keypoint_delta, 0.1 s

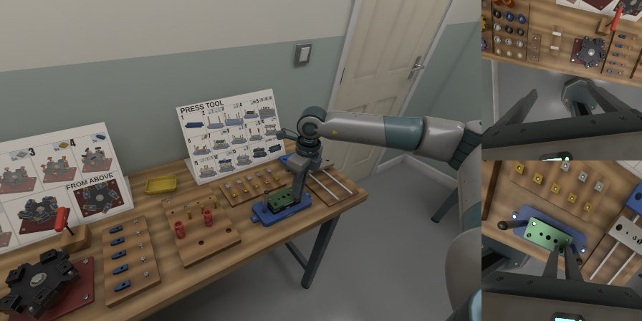R 190 534 525, 0 100 0, 68 0 73, 15. L -502 294 65, 0 100 0, 68 0 74, 128. Base. Camera 1420, 0 61 80, 100 0 0

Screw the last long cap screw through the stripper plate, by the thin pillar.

R500502500497500497503500503 L500500500 B500500500
